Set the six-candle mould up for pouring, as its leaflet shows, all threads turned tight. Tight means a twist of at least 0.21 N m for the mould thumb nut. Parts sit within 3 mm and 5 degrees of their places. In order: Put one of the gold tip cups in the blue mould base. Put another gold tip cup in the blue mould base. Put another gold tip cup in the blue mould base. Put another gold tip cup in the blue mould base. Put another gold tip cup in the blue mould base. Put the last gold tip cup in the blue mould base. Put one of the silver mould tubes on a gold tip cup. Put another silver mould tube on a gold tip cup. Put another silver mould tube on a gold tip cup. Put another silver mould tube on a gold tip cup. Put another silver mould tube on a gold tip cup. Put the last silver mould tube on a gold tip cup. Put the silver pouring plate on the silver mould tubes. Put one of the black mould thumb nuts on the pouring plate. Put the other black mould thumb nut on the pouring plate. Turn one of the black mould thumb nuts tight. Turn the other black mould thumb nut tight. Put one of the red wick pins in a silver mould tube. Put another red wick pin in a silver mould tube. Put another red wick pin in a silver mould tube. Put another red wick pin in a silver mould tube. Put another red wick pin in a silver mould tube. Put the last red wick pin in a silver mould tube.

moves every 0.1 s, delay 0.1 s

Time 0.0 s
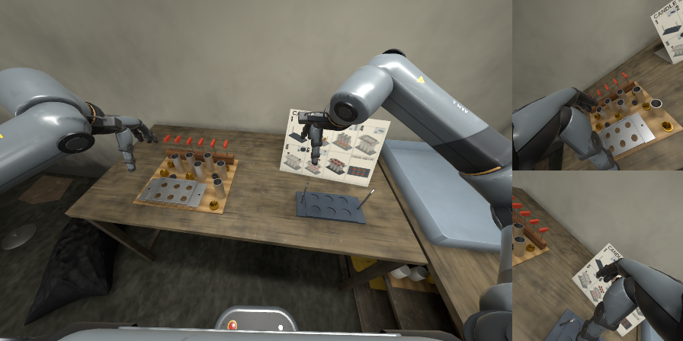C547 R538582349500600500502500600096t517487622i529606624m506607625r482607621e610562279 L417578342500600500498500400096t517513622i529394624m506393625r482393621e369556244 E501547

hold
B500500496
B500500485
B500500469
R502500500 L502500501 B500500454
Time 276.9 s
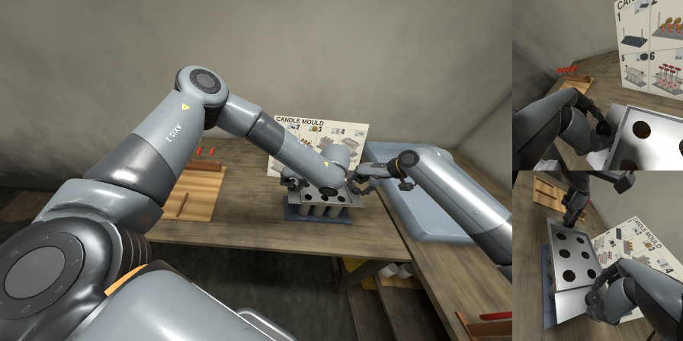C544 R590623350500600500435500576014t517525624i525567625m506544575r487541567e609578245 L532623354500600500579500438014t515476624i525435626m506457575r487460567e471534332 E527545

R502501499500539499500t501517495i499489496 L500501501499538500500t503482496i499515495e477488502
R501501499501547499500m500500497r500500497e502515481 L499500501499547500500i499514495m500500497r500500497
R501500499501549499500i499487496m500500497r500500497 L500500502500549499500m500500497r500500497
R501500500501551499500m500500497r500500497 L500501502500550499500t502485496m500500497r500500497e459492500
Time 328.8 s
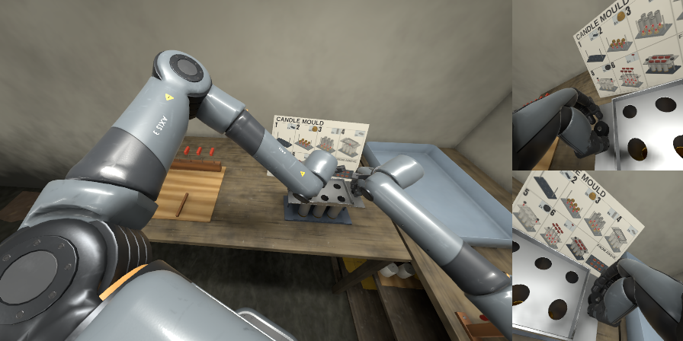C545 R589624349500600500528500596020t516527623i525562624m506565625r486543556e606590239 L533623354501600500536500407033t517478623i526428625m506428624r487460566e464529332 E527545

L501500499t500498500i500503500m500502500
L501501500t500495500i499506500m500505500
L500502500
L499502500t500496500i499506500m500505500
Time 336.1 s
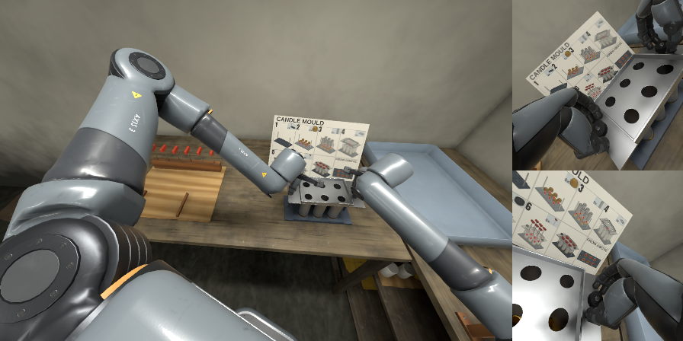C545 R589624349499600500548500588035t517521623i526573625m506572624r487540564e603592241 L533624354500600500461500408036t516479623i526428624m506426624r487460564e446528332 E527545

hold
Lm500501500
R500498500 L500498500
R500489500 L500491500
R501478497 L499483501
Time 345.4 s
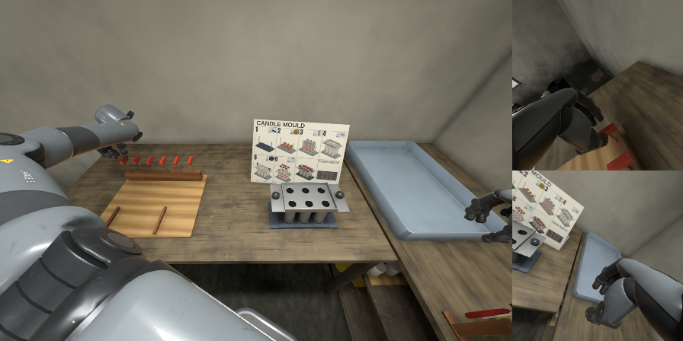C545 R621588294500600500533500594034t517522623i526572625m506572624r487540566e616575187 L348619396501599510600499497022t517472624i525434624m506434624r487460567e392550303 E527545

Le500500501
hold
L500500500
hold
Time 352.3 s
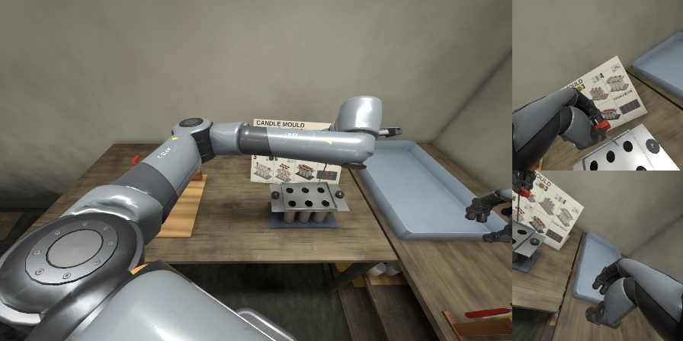C545 R621588294500600500533500594034t517522623i526572625m506572624r487540566e615575187 L558590353509600500501500400008t517464623i525439625m506440624r486457556e462560334 E527545

L505506500
L500502501
hold
hold
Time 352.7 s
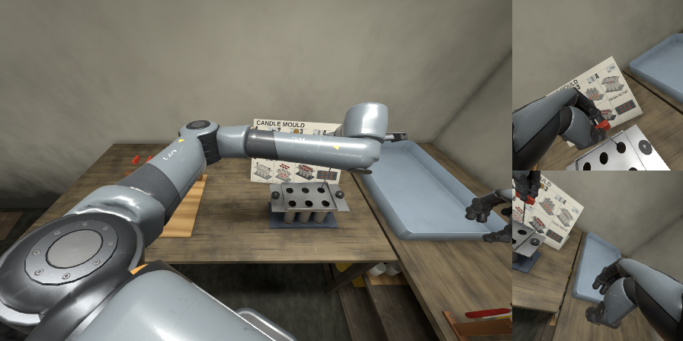C545 R621587294500600500533500594034t517522623i526572625m506572624r487540566e616575187 L561592353510599500501500400008t517464623i525439625m506440624r486457556e466561334 E527545

hold
L498503498502501500500
L497508497503502500500e493499501
L498519498
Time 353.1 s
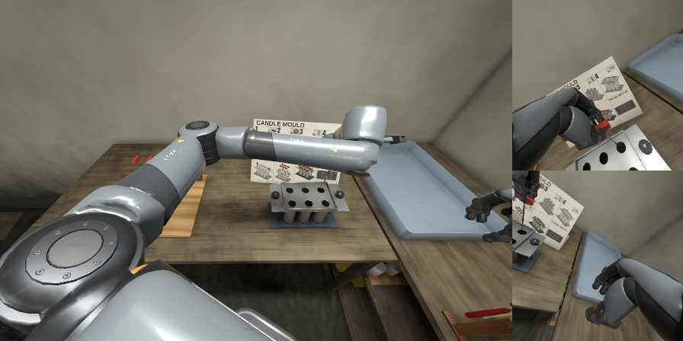C545 R621588294500600500533500594034t517522623i526572625m506572624r487540566e615575187 L560593352510599502500502400008t517464623i525439625m506440624r486457556e465561334 E527545

L499529500
L500538500
L500542500
L500540500
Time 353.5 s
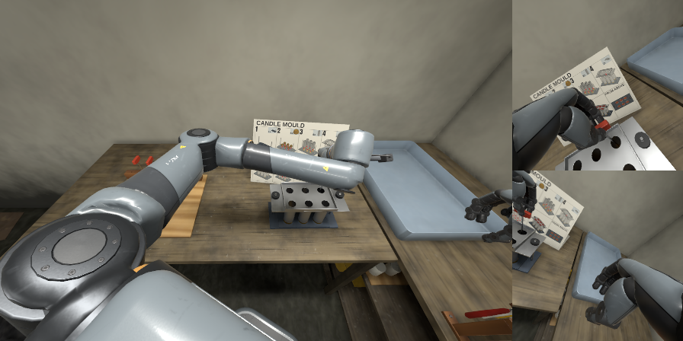C545 R621588294500600500533500594034t517522623i526572625m506572624r487540566e615575187 L560607352510599503499503400008t517464623i525439625m506440624r486457556e464566333 E527545

L500534499e498511497
L499526499501500499500
L499518499502500499500
L499512499504500500500
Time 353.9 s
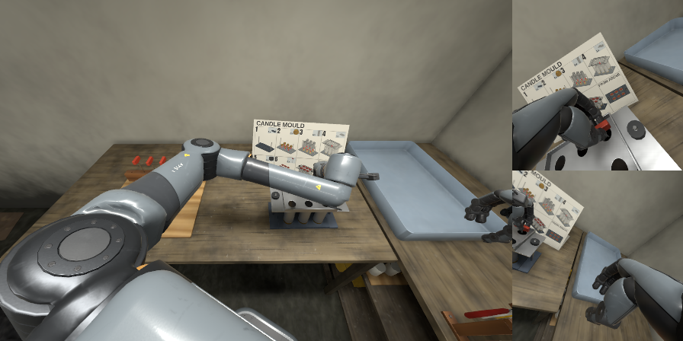C545 R621588294500600500533500594034t517522623i526572625m506572624r487540566e615575187 L560621352511599504499504400008t517464623i525439625m506440624r486457556e463572332 E527545

L500507499506500500500
L500504498506500500500
L500502498505500500500
L500502499
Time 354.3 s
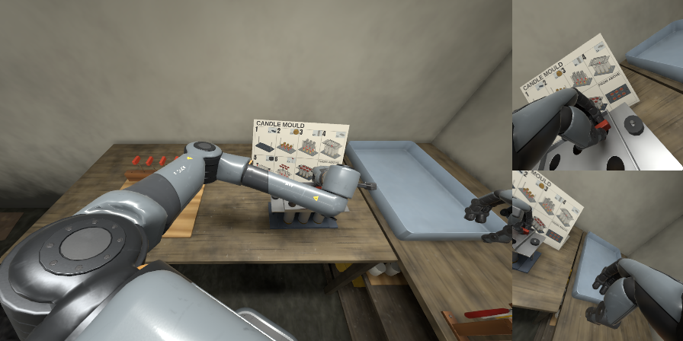C545 R621588294500600500533500594034t517522623i526572625m506572624r487540566e615575187 L560624352511599512499512401008t517464623i525439625m506440624r486457556e464574331 E527545

L500502500501500500500
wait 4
Lt501493498i500506498m500504498
L499500501
hold
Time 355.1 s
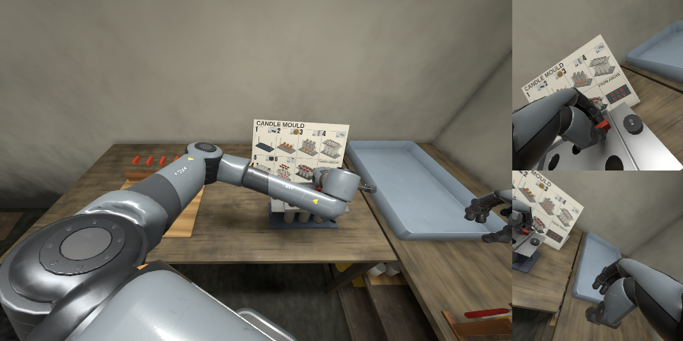C545 R621588294500600500533500594034t517522623i526572625m506572624r487540566e615575187 L560625352510599514499514401008t517464623i525439625m506440624r486457556e464574331 E527545

hold
hold
L500500501500502500500
L500499502500504500500
hold
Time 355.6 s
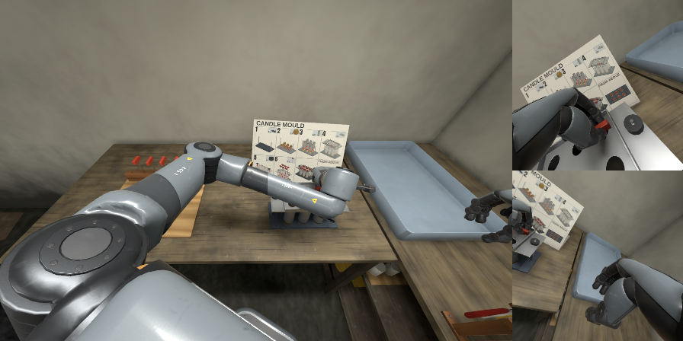C545 R621588294500600500533500594034t517522623i526572625m506572624r487540566e615575187 L560625353511599513497514401008t517464623i525439625m506440624r486457556e463574331 E527545

L500501500
hold
hold
Lt501495499i500504499m500503499
Lt500498500i500502500m500501500
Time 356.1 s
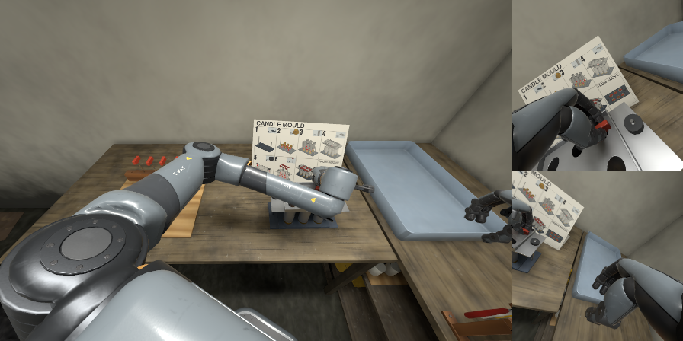C545 R621588294500600500533500594034t517522623i526572625m506572624r487540566e615575187 L560625353511599513496514401010t517465624i525438625m506439625r486457556e463574331 E527545

Lt500501500i500499500m500499500
Lt500501500i500499500m500499500
Lt500502500i500498500m500498500
Lt500502500i500497500m500497500
Lt500503500
Lt500504500i500499500m500499500r500501502
Lr500501504
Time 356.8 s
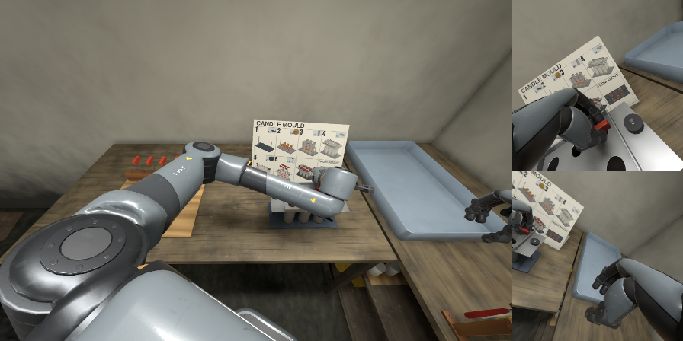C545 R621588294500600500533500594034t517522623i526572625m506572624r487540566e615575187 L560625353511599513496514401015t517468624i525435625m506436624r486457556e463574331 E527545

hold
hold
hold
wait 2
L500498500
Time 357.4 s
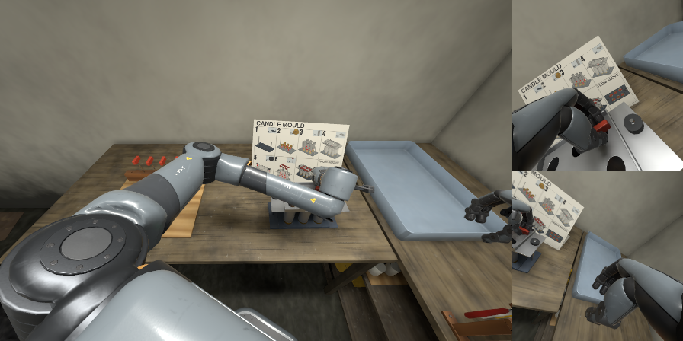C545 R621588294500600500533500594034t517522623i526572625m506572624r487540566e615575187 L560625353511599513496514401018t517470624i525436625m506436624r487458560e463574331 E527545

L499489499
L495481498r500501502
L481481501r500501504e482489505
L466486505500498500500r500501505
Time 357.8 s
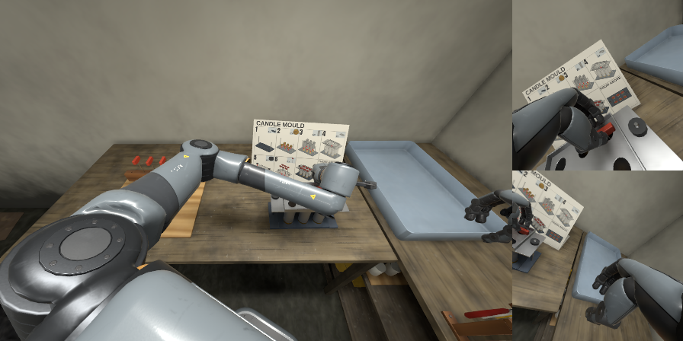C545 R621588294500600500533500594034t517522623i526572625m506572624r487540566e615575187 L558619352511599513496514401018t517470624i525436625m506436625r487459561e461573332 E527545

L455492509500495499500
L449498511499493499500r500500503
L447501512499491500500e456494496
L447501511499490500500e458490494
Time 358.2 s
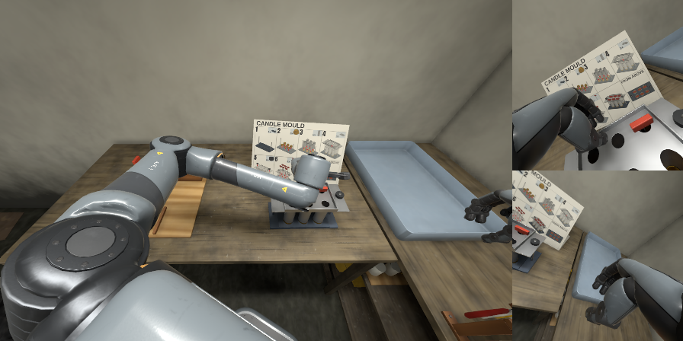C545 R621588294500600500533500594034t517522623i526572625m506572624r487540566e615575187 L538617356512598514504513401018t517470624i525436625m506436625r487460566e445570332 E527545

L448500511499489500500e459491491
L447500512499488500500e462490489
L447501512499487500500e463488487
L447501512498486500500e464487485
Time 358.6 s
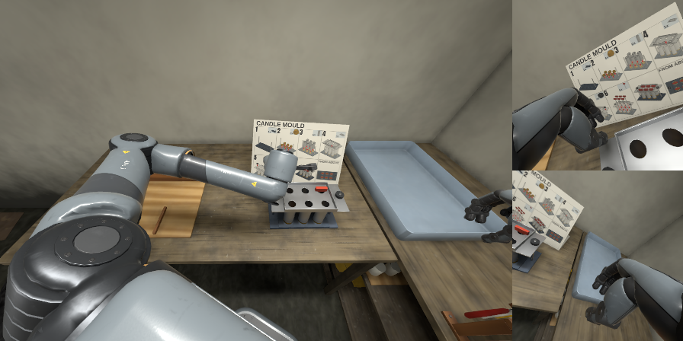C545 R621588294500600500533500594034t517522623i526572625m506572624r487540566e615575187 L514617362510598515521512403018t517470624i525436625m506436625r487459567e426566329 E527545

L448500511498486500500e467484484
L448500511499486500500
L448500512499485499500
L447500512499484499500
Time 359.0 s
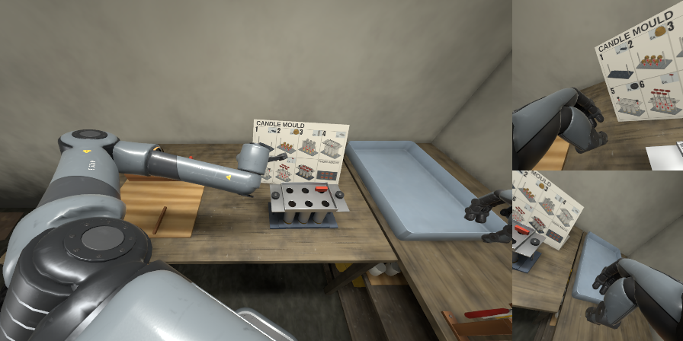C545 R621588294500600500533500594034t517522623i526572625m506572624r487540566e615575187 L491617367508599514541510409018t517470624i525436625m506436625r487459567e410559322 E527545

L446501512499484500500
L447501512499484500500
L447500512498484499500
L448500511498484499500
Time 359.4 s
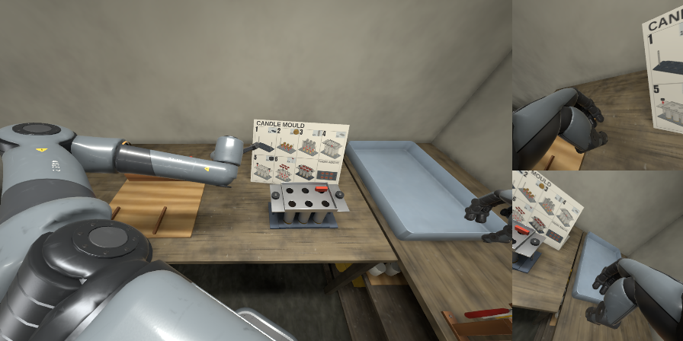C545 R621588294500600500533500594034t517522623i526572625m506572624r487540566e615575187 L467617372506599514562508422018t517470624i525436625m506436625r487459567e400550312 E527545

L447500511499484500500
L448500512499484500500
L448500512499484500500
L447500512499484499500
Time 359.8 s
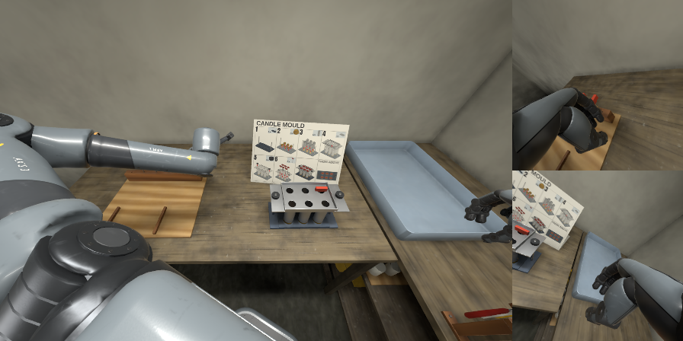C545 R621588294500600500533500594034t517522623i526572625m506572624r487540566e615575187 L444617378504599514579505439018t517470624i525436625m506436625r487459567e394541304 E527545

L447500512499485499500
L446500512499485500500
L447500512499486500500
L447501512499486499500
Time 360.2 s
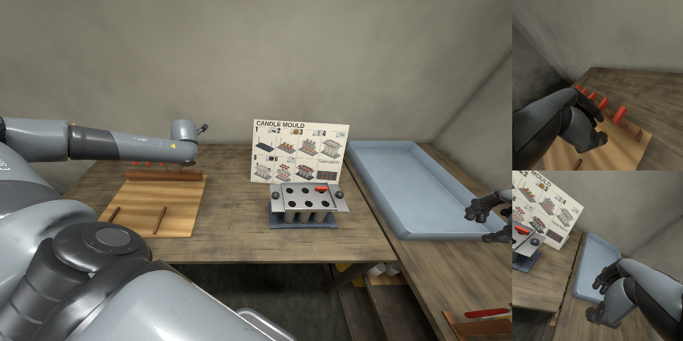C545 R621588294500600500533500594034t517522623i526572625m506572624r487540566e615575187 L420617383502599513591503459018t517470624i525436625m506436625r487459567e392535299 E527545

L447501512499486499500
L447499512499487500500
L448499512499488500500
L447500512499489500500
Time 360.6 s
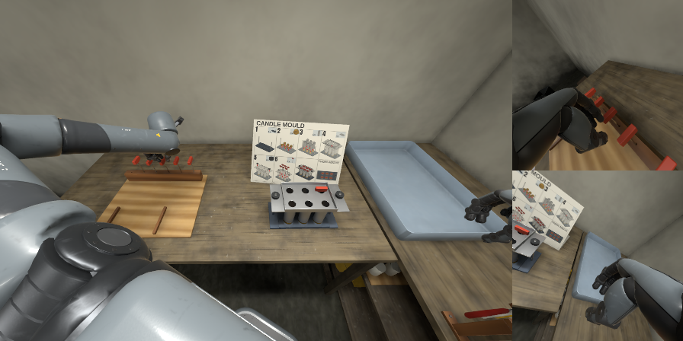C545 R621588294500600500533500594034t517522623i526572625m506572624r487540566e615575187 L397617388502599512598501479018t517470624i525436625m506436625r487459567e392534298 E527545

L447500512500490500500
L448500512500491500500
L450500511500492500500
L455501510500494501500e504510510
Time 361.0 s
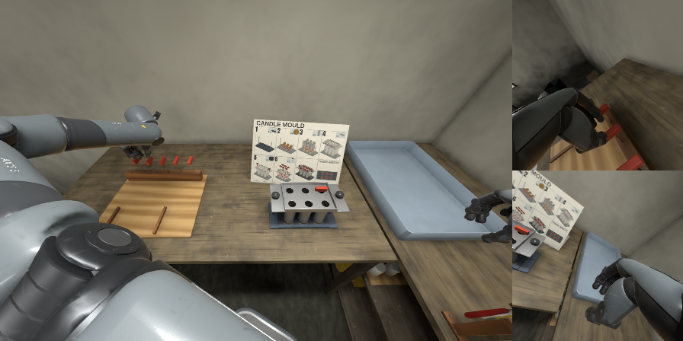C545 R621588294500600500533500594034t517522623i526572625m506572624r487540566e615575187 L374617394501599511600499494018t517470624i525436625m506436625r487459567e392537300 E527545

L468503507500497501500e504508510
L483505505e502507505
L493505501
hold
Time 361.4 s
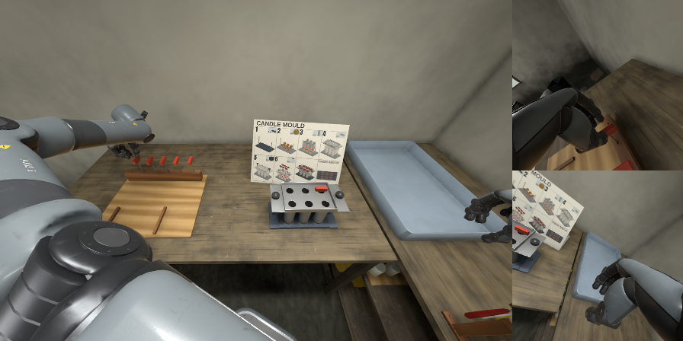C545 R621588294500600500533500594034t517522623i526572625m506572624r487540566e615575187 L362619396501599510600499498018t517470624i525436625m506436625r487459567e393541304 E527545

L500499500
hold
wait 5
L501500499
hold
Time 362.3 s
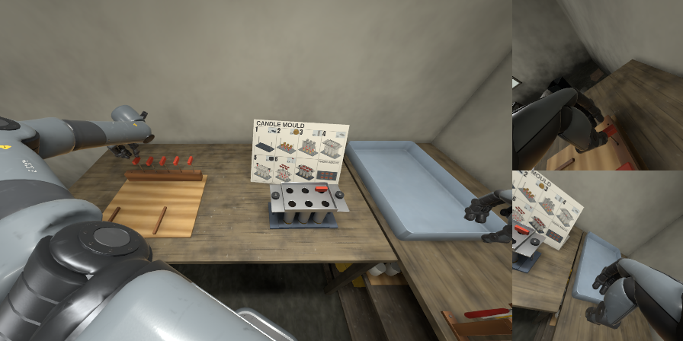C545 R621588294500600500533500594034t517522623i526572625m506572624r487540566e615575187 L361619396500599511600500498018t517470624i525436625m506436625r487459567e393542304 E527545

hold
hold
L500507501500499500500t500502500i500498500m500498500
L500514502
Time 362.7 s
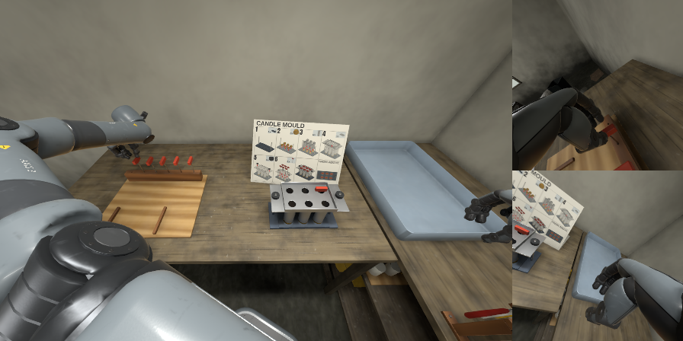C545 R621588294500600500533500594034t517522623i526572625m506572624r487540566e615575187 L362619396500599511600500498018t517470624i525436625m506436625r487459567e393542304 E527545

L500515502t500502500m500498500
L500511501
L500506500
hold
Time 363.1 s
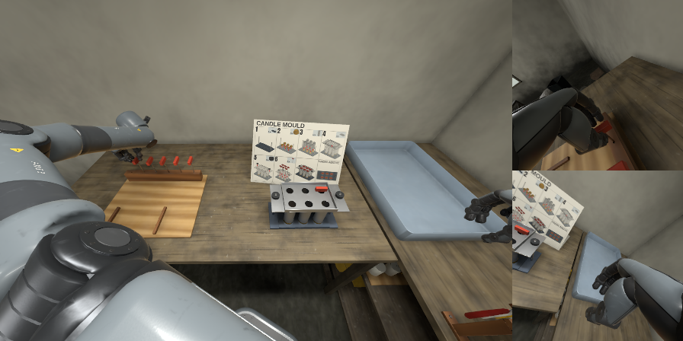C545 R621588294500600500533500594034t517522623i526572625m506572624r487540566e615575187 L362625397500599510600500498022t517472624i525434625m506434625r487459567e394545305 E527545

hold
hold
Lt500494500i499506500m500505500
hold
Lt500494500i499506500m500505500
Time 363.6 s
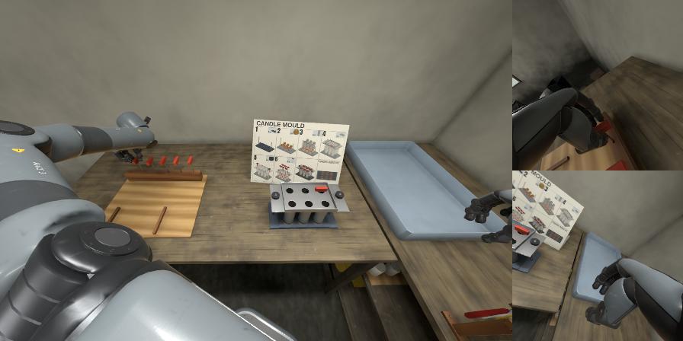C545 R621588294500600500533500594034t517522623i526572625m506572624r487540566e615575187 L362625397500599511600500498017t517470624i525436625m506436625r487459567e394545305 E527545

Lt500495500i499507500m500505500
Lt500495500i499507500m500505500
Lt500500499i500502500m500505500
Lt501494498i500503498m500501499
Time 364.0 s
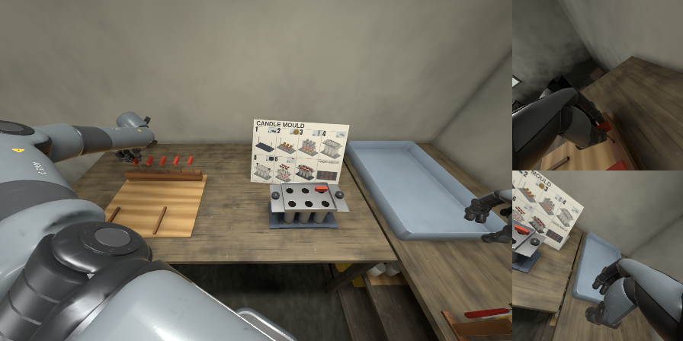C545 R621588294500600500533500594034t517522623i526572625m506572624r487540566e615575187 L362625397500599511600500498009t516467625i524442626m506441625r487459567e394545305 E527545

Lt501489497i500504498m500502498r500500497
Lt501487496i500505498
Lm500503498r500500497
L500496500t501490497i499507498m500504498r500500497
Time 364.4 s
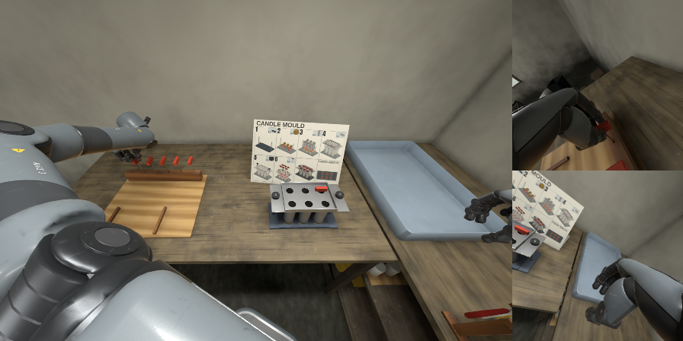C545 R621588294500600500533500594034t517522623i526572625m506572624r487540566e615575187 L362625397500599511600500498008t516465624i525442625m506441625r487459564e394545305 E527545

L500490500m500505498r500500497
L500482500t502490497r500500497
L500472500
L501462499r500500497
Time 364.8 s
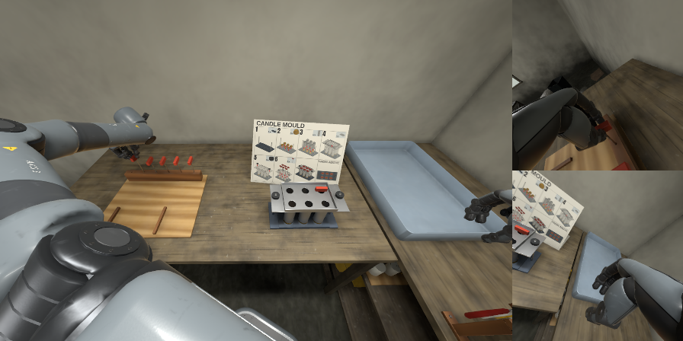C545 R621588294500600500533500594034t517522623i526572625m506572624r487540566e615575187 L362620397500599511600500498008t516466624i524442625m506441624r487459561e394543304 E527545

L504453499500501500500
L510450497500503500500
L518451495499505500500r500499498
L527456492499507500500
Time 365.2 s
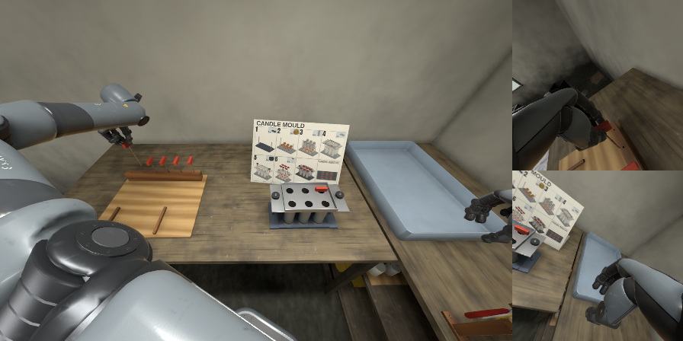C545 R621588294500600500533500594034t517522623i526572625m506572624r487540566e615575187 L365599396500599511600500495008t517466624i524442625m506441624r487459558e393535300 E527545

L535463490500508500500
L542472488500509499500r500499499
L547479486499510499500
L550486486499510500500
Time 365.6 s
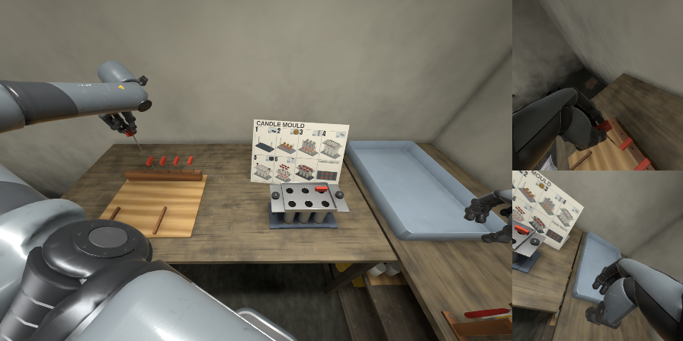C545 R621588294500600500533500594034t517522623i526572625m506572624r487540566e615575187 L381584391502599511598500482008t517466624i524442625m506441624r487458557e392526292 E527545

L551491486500511500500
L551495485499511499500
L552498485499512499500
L552500486500513499500
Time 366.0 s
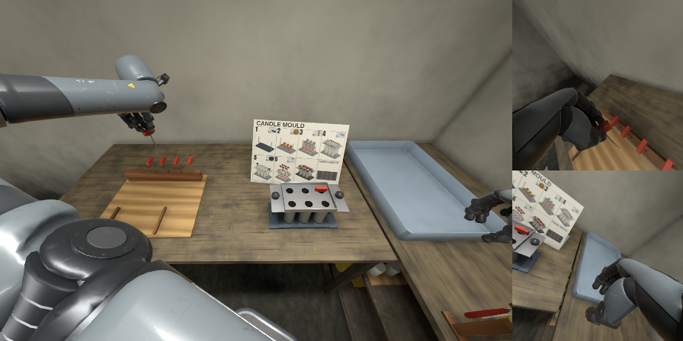C545 R621588294500600499533500594034t517522623i526572625m506572624r487540566e615575187 L403580385503599510594501467008t517466624i524442625m506441624r486458556e392521287 E527545

L552502485500513499500
L552503485499513499500
L552504485499513499500
L552504485500513499500
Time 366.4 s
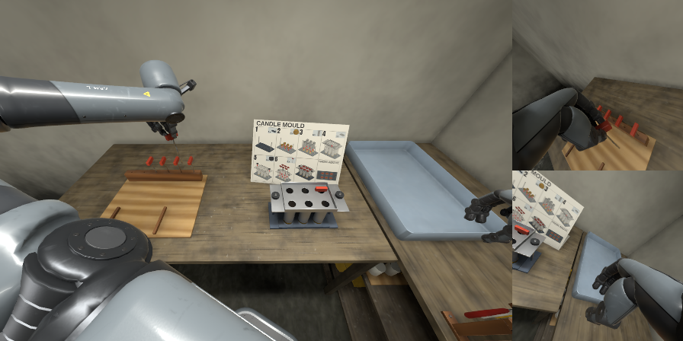C545 R621588294500600500533500594034t517522623i526572625m506572624r487540566e615575187 L426581378505599509586500448008t517466624i524442625m506441624r486458556e392520286 E527545

L551504486500514500500
L551504486499514500500
L551504485499514499500
L551504485500514499500
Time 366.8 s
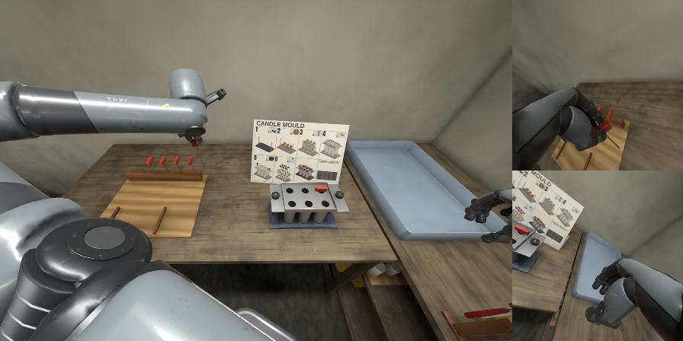C545 R621588294500600500533500594034t517522623i526572625m506572624r487540566e615575187 L449583371507599508573500432008t517466624i524442625m506441624r486458556e392525293 E527545

L551503485500514500500
L551503486500514500500e512523531
L552504486500514499500
L552503486500513499500
